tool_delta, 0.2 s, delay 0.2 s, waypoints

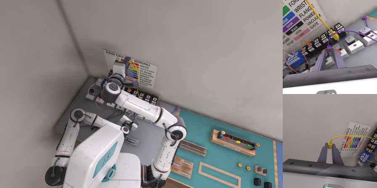R -50 594 539, 19 34 92, -7 94 -33, 17. L -15 1150 510, 28 53 80, 78 36 -52, 32. Base. Camera 1274, 2 86 51, 100 -3 0

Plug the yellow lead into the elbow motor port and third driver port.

R500500500500500500483 L510500515499500501500 B500500500
